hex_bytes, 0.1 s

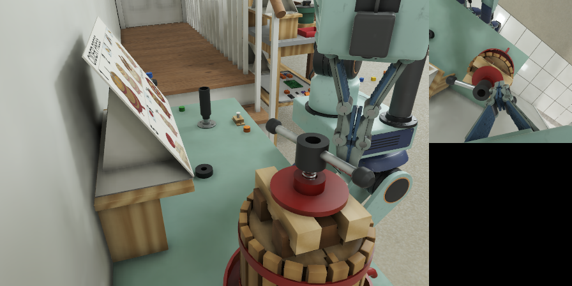R 152 215 336, -1 100 0, 91 1 -42, 0. Base. Camera 1317, -3 50 87, 100 5 0

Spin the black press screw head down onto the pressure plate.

77877D805800800800FFF800800800
